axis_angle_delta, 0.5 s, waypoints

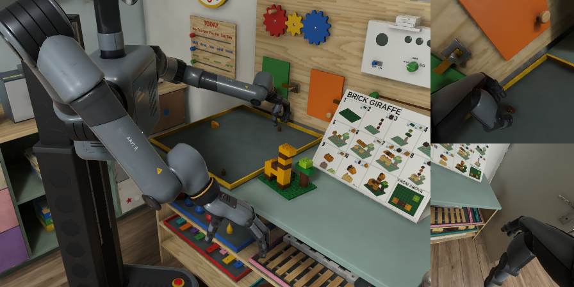R 395 -315 871, 0 0 -100, 100 0 0, 96, tips 17 -13 122, 29 106 123, 6 107 125, -18 107 121. L 522 585 753, 0 0 -100, -66 -75 0, 39, tips 17 -19 123, 26 -74 125, 6 -75 124, -13 -40 67. Base. Camera 438 -987 1464, -11 88 -47, 99 12 -1

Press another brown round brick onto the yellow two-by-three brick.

right position: 0.0 0.0 0.0; thumb: 0.0 0.0 0.0
left position: -0.1 -0.4 -1.2; rotation: 0.05 -0.63 0.78 0.1; gripper: 3.9; thumb: 0.0 0.0 0.0; index: 0.0 0.0 -0.1; middle: 0.0 0.0 0.0; ring: 0.0 0.0 -0.1
base: 0.0 0.0 0.0
